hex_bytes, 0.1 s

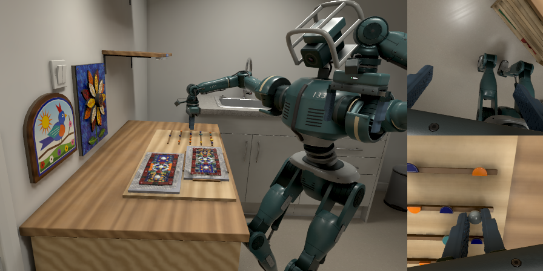R -48 399 1459, 0 100 0, -28 0 96, 18. L 373 142 647, 0 100 0, -55 0 84, 110. Base. Camera 449, 2 29 96, 100 -5 0

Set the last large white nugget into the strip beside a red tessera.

81271B7C5800800800FFF800800800800800800000800800800
